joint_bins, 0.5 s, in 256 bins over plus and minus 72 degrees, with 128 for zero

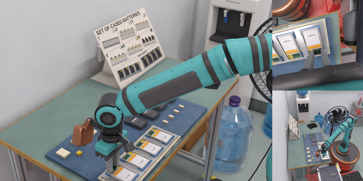R joints -28 1 119 0 60 28, 550 255 55, 0 1 -100, 2 100 1, 22. Camera 34 904 863, 47 -71 -53, -84 -55 0

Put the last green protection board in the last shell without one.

128 128 128 128 127 128 43
